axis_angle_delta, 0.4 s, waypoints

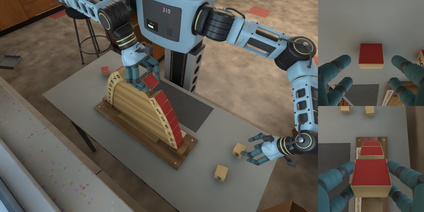R 392 162 1079, -1 49 -87, 100 0 -1, 40, tips 18 -28 131, 19 28 131, -19 28 131, -19 -28 131. L 251 558 832, -1 -48 -88, 100 -3 0, 55, tips 18 36 131, 19 -35 131, -19 -36 131, -19 35 131. Base. Camera 716 466 1520, -48 -38 -79, -61 79 -1

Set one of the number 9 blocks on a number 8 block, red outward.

right position: 0.0 -0.1 -0.9; rotation: 0.88 -0.45 -0.15 0.6; gripper: 2.5; thumb: 0.0 0.8 -0.2; index: 0.0 -1.4 -0.4; middle: 0.0 -1.4 -0.3; ring: 0.0 1.4 -0.3
left position: 0.0 0.0 0.0; gripper: 5.6; thumb: 0.0 0.0 0.0; index: 0.0 0.0 0.0; middle: 0.0 0.0 0.0; ring: 0.0 0.0 0.0
base: 0.0 0.0 0.0
